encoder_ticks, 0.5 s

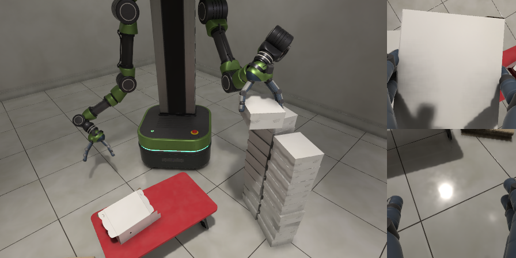R joints 59 2 62 44 -105 -18, 390 -391 237, 73 28 -63, 39 -92 5, 126, tips 0 -75 146, 12 74 147, -12 74 147. L joints 26 37 103 53 -113 96, 656 390 708, 49 7 -87, 16 -99 0, 116, tips 0 66 146, 12 -67 147, -12 -67 147. Torso joints 197. Camera 1405 204 1093, -84 -5 -54, -6 100 0
2724,2075,2749,2545,856,1839,126,0,-75,146,12,74,147,-12,74,147,2345,2473,3219,2647,758,3139,116,0,66,146,12,-67,147,-12,-67,147,197

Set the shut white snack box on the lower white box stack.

2724,2075,2750,2545,856,1839,126,0,-75,146,12,74,147,-12,74,147,2438,2522,3088,2621,806,3062,101,0,52,149,12,-52,150,-12,-54,150,197
